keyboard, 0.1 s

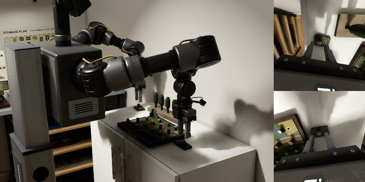R 187 623 1471, 0 100 -1, 48 -1 -88, 36. L -6 623 1988, 0 100 0, 36 0 -93, 36. Base. Camera 1481, -1 28 96, 100 3 0

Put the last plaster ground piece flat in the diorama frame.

R> a1 f6
